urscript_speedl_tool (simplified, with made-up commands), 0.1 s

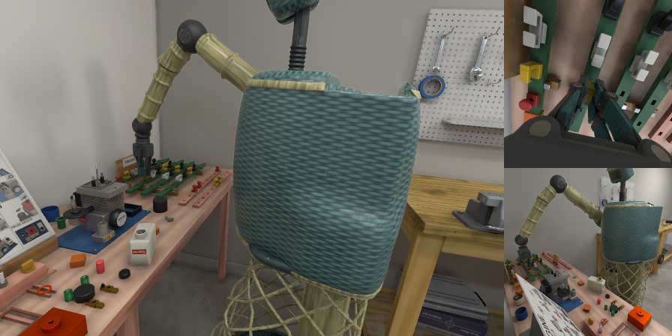R -498 449 1251, 0 100 1, 98 0 -20, 12. Base. Camera 529, 2 29 96, 100 -7 0

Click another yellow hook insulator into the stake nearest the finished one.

speedl(in_tool([0.000, 0.008, 0.015, 0.00, 0.00, 0.00]), a=5)
rq_move(255)
set_base([0.000, 0.000, 0.00])
